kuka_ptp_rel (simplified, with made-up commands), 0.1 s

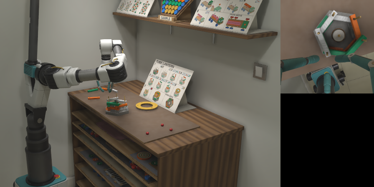R joints 115 60 -88 118 -74 102 24, 418 -208 148, 0 0 -100, -82 -57 1, 38, tips 0 -26 200, 22 13 199, -22 13 199. Torso joints 250. Base. Camera -819 -2055 863, 60 73 -32, 77 -63 0

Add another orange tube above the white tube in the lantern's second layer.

PTP_REL {A1 -0.71, A2 -3.66, A3 0.07, A4 -1.19, A5 -0.35, A6 -0.65, A7 0.12}
GRIP(38.0)
